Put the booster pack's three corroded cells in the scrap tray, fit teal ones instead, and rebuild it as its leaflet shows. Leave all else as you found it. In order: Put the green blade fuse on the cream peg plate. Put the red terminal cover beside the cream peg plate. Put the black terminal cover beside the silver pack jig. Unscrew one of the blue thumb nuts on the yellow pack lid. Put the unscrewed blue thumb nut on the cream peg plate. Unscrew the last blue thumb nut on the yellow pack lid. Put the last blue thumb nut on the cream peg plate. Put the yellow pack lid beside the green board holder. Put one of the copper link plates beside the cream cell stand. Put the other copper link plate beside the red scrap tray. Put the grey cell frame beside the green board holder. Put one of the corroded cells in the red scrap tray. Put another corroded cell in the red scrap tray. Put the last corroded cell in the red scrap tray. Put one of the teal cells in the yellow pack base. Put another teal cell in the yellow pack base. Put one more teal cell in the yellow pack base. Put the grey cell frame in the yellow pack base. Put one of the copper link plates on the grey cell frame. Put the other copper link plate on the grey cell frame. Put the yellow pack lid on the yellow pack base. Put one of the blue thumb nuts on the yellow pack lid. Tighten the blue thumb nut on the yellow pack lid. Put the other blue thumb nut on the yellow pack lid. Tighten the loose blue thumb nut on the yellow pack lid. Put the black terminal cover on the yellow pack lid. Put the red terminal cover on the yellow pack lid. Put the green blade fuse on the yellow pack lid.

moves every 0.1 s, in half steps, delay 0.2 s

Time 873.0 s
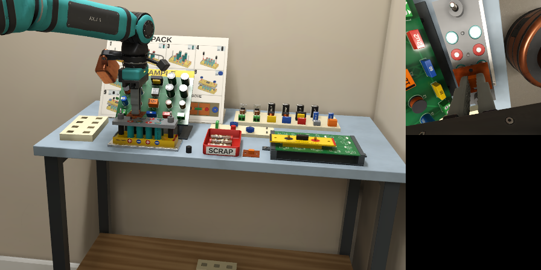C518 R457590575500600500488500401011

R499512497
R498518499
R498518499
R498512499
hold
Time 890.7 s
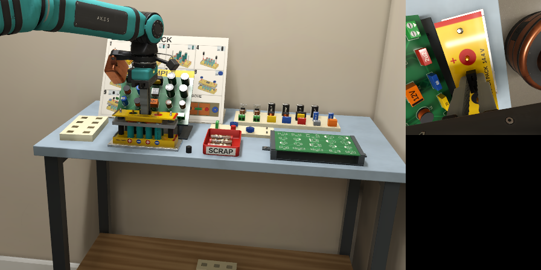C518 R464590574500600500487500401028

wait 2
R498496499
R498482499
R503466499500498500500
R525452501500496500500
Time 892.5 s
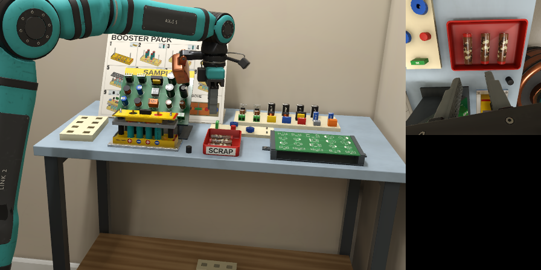C518 R516590582500600500511500401036

R601526574501482498500
R585528583501484498500
R572534577500486500500
R547538557500490500500
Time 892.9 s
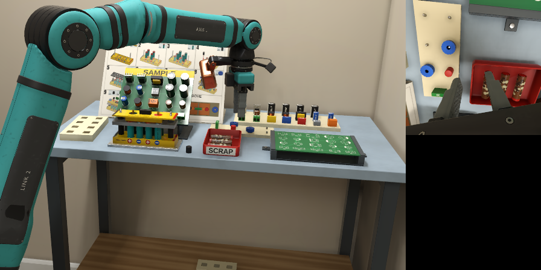C518 R537595595500600500522500403036

R526538531
R505524510
hold
hold
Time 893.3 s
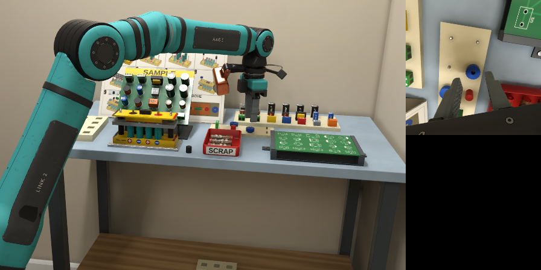C518 R542601601500600500526500403036

hold
R499506497
R499514497
R499524497
R501528498
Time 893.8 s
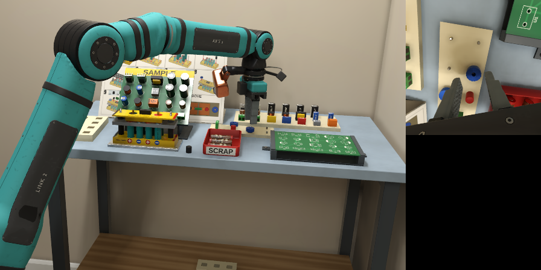C518 R541603601500600500526500403036

R499528497
R499526497
hold
hold
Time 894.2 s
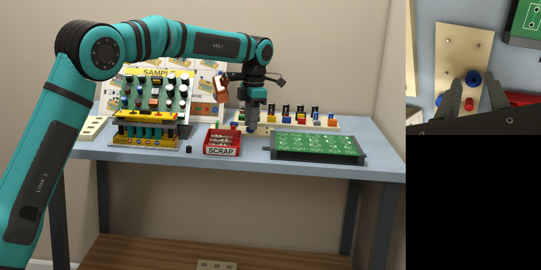C518 R542608601500600500526500403036

hold
R498498499501500498464
hold
hold
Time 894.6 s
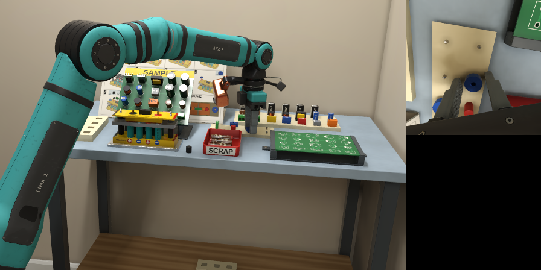C518 R542609601500600500526500403036

hold
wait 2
R497482497
R495464496
R487434489500498500500
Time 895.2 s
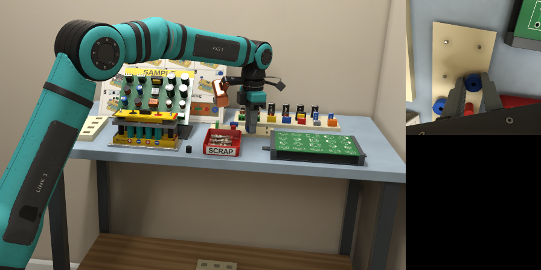C518 R542609601500600500526500403024

R476416478500496500500
R449420457500492500500
R424438434500490500500
R401456423500488500500
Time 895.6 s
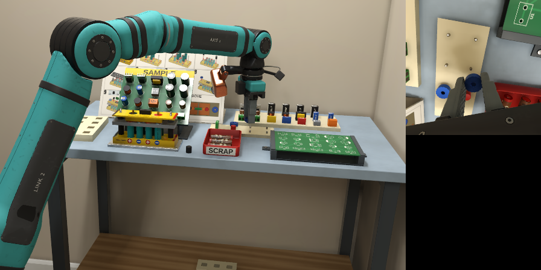C518 R538598598500600500528500404024

R392464424500486500500
R383466438500484500500
R379468451499484502500
R372468466499486502500
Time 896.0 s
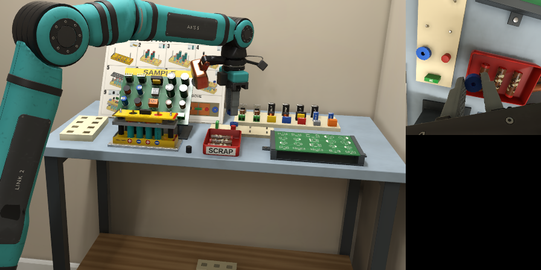C518 R518590585501600500537500407024

R369468478499486502500
R368468486500486500500
R368468488500486500500
R368468488500486500500
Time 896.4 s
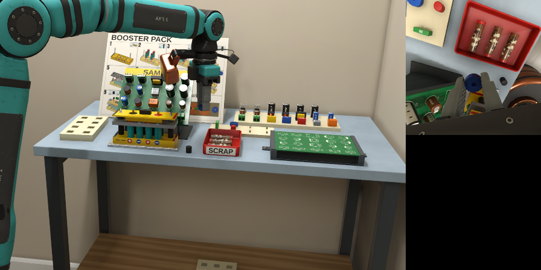C518 R499586581501600500543500410024

R368468488499486502500
R367468490499486502500
R367468490499486502500
R366470487500486500500
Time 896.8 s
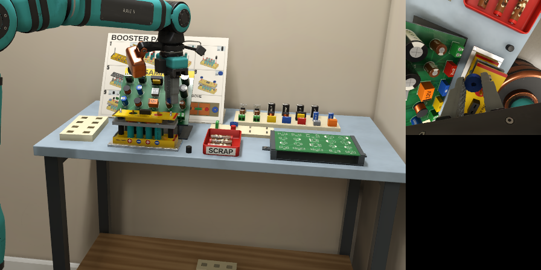C518 R477581579501600500551499414024

R369472488502486501500
R382492488501486503500
R400512492499488502500
R435532494
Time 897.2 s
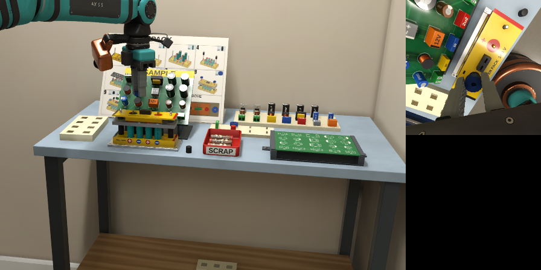C518 R452577577501600500559500419024

R467536498
R490526497
R499514497
hold
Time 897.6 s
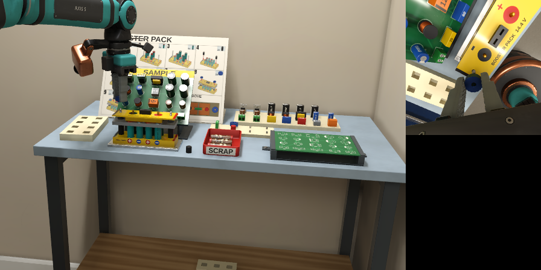C518 R446583577501600499560499420024

hold
R501506498
R503516499502500501500
R503524499
R501526498
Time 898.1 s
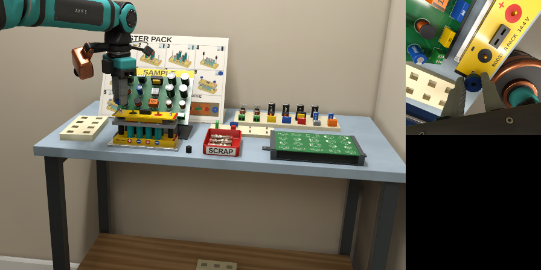C518 R446585577500600500560500420024

R499518497
hold
hold
R498500499500544500500
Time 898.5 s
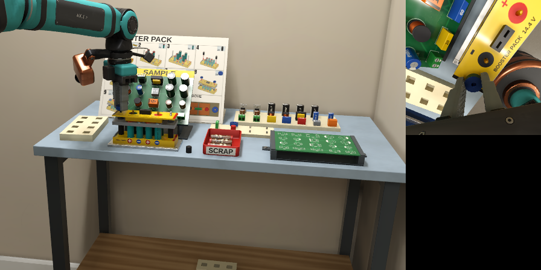C518 R447588577500600500560500420024

R498500499500588500500
R498500499500624500500
R498500499502632501500
R498498499502634501500
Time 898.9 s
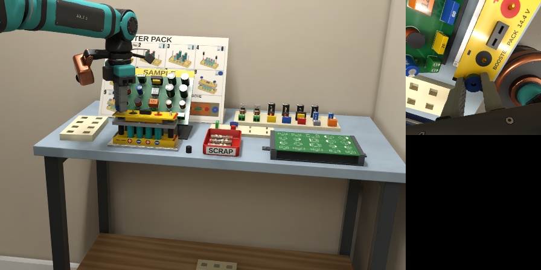C518 R447588577500600500534500406024

R498498499502634501500
R498498499502634501500
R498498499502634501500
R498498499502634501500
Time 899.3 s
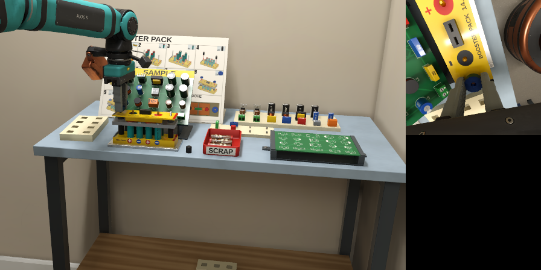C518 R447588576500600500457500410024

R500498500503634499500
R500498500503634499500
R499498502503634499500
R499498502503634499500
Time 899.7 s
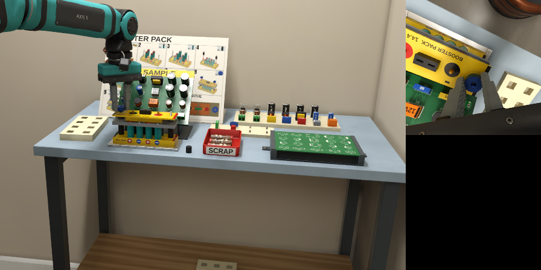C518 R446588576500600499406500467024

R499498502503634499500
R500498500503634499500
R502498501503634499500
R502498501503634499500
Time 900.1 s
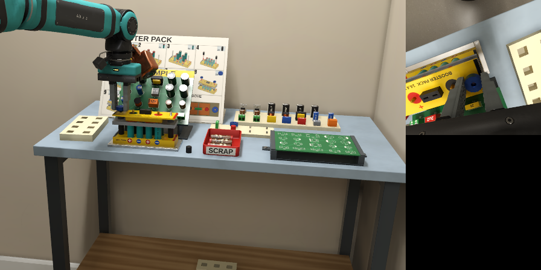C518 R446588577500600499410500544024

R502498501503634499500
R502498501502634501500
R502498501502634501500
R502498501502634501500
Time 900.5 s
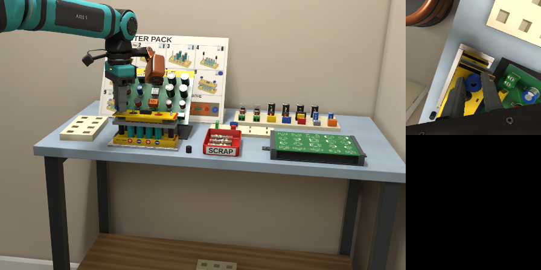C518 R446588577500600500468500595024

R500498500500634500500
R500498500500634500500
R501498498500634500500
R501498498500634500500
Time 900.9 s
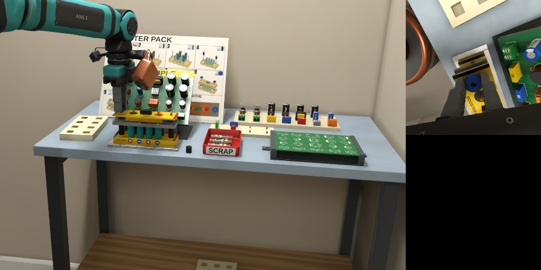C518 R446588577500600500554500584024

R501498498500634500500
R501498498500634500500
R501498498500626500500
R499498497500590500500
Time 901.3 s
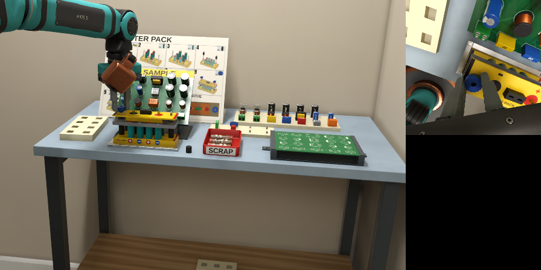C518 R447588577500600500595500530024

R499500497500550500510
R499500497500518500508
hold
hold
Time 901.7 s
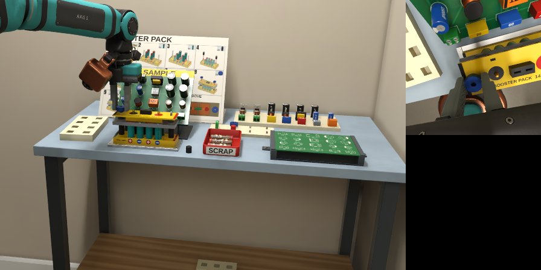C518 R447589577500600500598500480034

hold
hold
hold
hold
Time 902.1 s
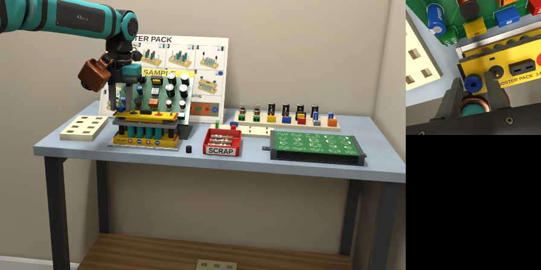C518 R447589577500600500598500479032

hold
R499496497501454498500
R499496497501408498500
R499496497500370500500
R498498499500362500500
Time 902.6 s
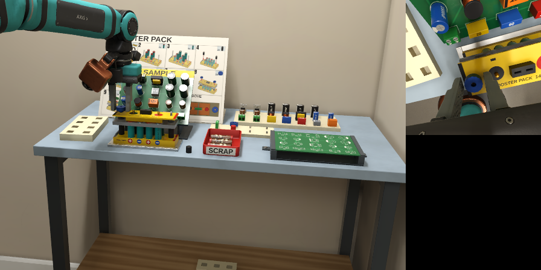C518 R447589577500600500600500501032

R498498499500362500500
R498498499500362500500
R499498497500360500500
R501498498500360500500
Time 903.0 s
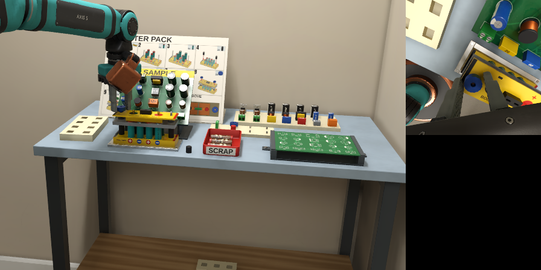C518 R447589577500600500560500580032

R499498497501360498500
R499498497501362498500
R499498497501360498500
R499498497500360500500
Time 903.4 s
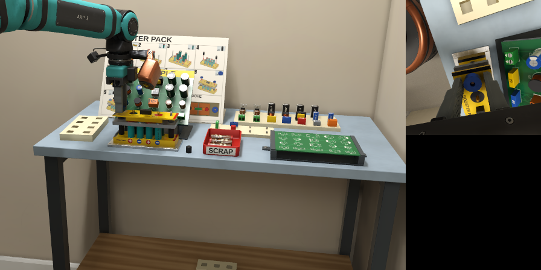C518 R447589577500600500491500600032

R499498497500360500500
R499498497500362500500
R499496497500362500500
R498496499500362500500
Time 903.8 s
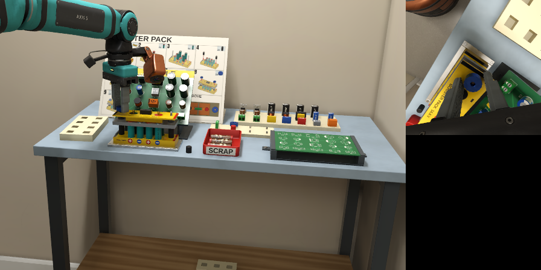C518 R447589577500600500420500560032

R498498499500360500500
R500498500500360500500
R501498498500360500500
R501498498500360500500
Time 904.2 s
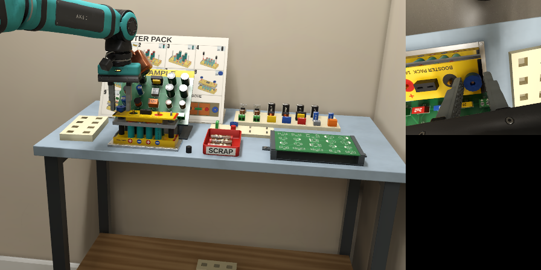C518 R447589577501600500402501482032

R499498497500360500500
R499498497500362500500
R499498497499362502500
R499498497499362502500
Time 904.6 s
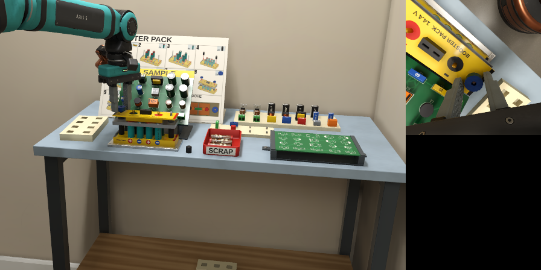C518 R447589577501600500447501415032

R499498497498360499500
R498498499500360500500
R498496499500360500500
R498498499500368500500
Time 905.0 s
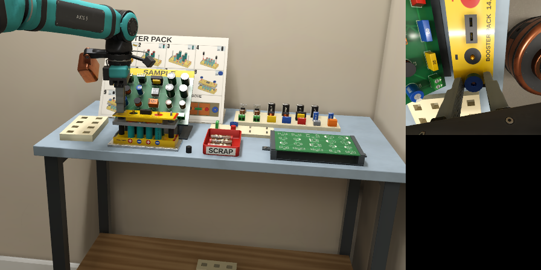C518 R447589577500600500527500404032

R499498497498406499500
R499498497498450499489
R499498497500482500500
hold
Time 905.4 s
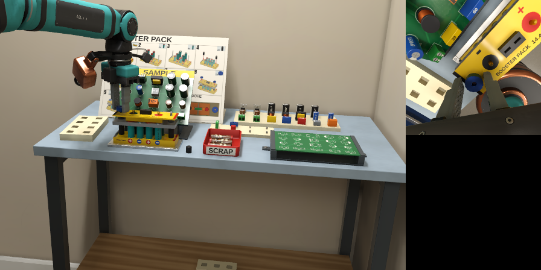C518 R447589577500600500578500437024

hold
R498498499500500500496
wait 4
R499498497500546500500
R499498497500592500500
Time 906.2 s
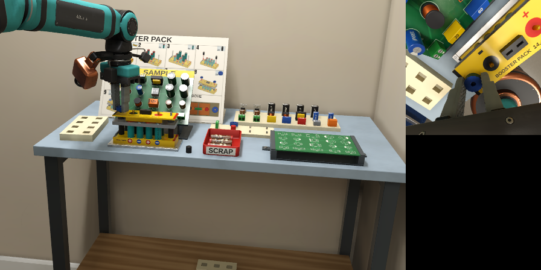C518 R447589577500600500579500439024

R498498499500630500500
R498498499500638500500
R498498499500640500500
R499498497502640501500
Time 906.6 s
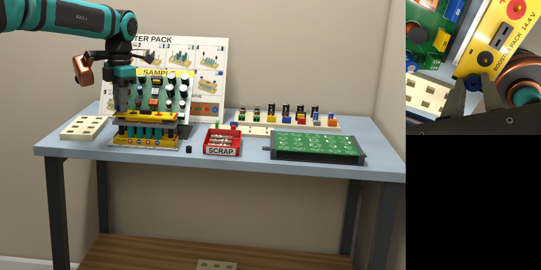C518 R447589577500600500539500408024

R499498497502640501500
R499496497502640501500
R498496499500640500500
R499496497500640500500
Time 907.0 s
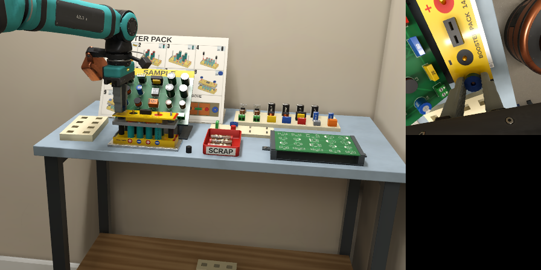C518 R446589577500600500458500409024

R499496497502638501500
R499496497502638501500
R499496497500638500500
R498496499500640500500
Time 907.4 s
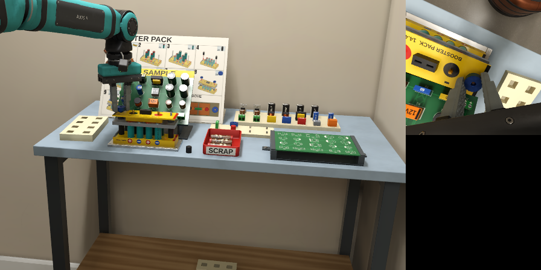C518 R446589577500600500405500470024

R498496499500640500500
R498496499500640500500
R499496497500640500500
R499496497500640500500
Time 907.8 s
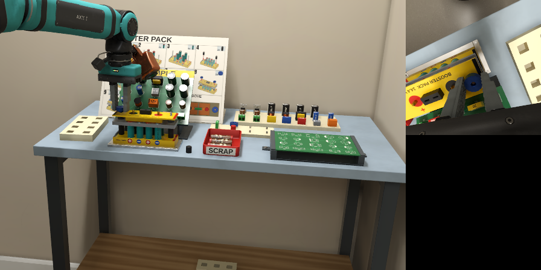C518 R447589577500600500414500550024

R499496497500640500500
R498496499500640500500
R498496499500640500500
R498496499500638500500
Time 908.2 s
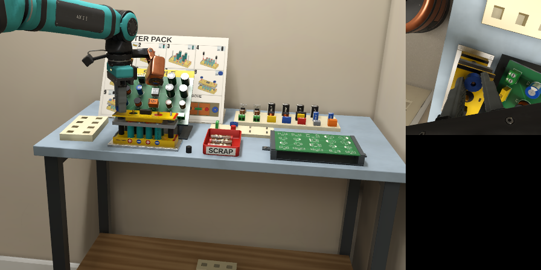C518 R447589577500600500479500598024

R499496497500638500500
R499496497500638500500
R498496499502640501500
R498496499500640500500
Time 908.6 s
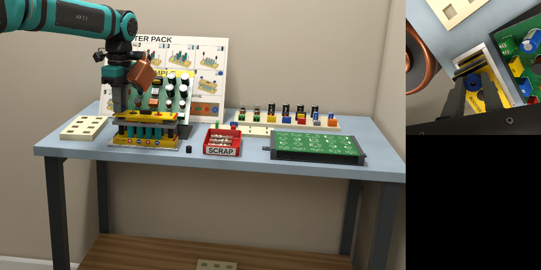C518 R447589577500600500558500582024

R498496499500640500500
R498496499500632500500
R499496497502594501500
R499498497502552501510
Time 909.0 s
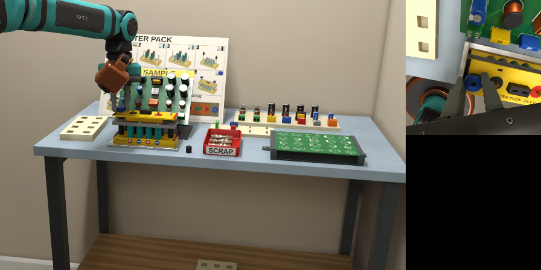C518 R446589577500600500599500512024

R499498497500518500508
R498498499500506500500
hold
hold
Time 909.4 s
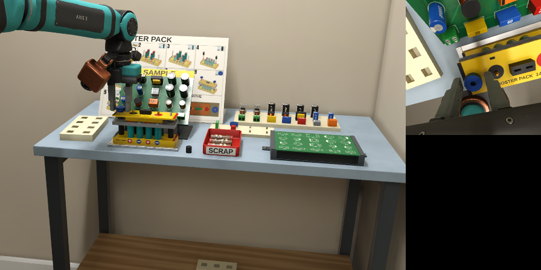C518 R446589576500600500598500479032

hold
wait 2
R499498497500454500500
R499498497500408500500
R499498497501370498500
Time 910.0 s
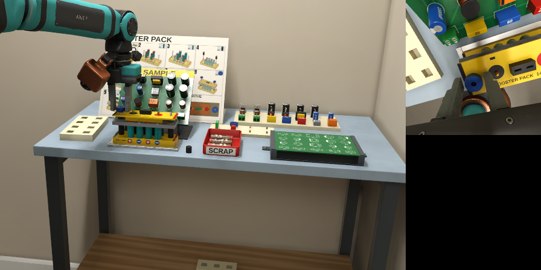C518 R446589577500600500598500479032

R501498498501362498500
R499498497501360498500
R499498497498360499500
R498498499500360500500
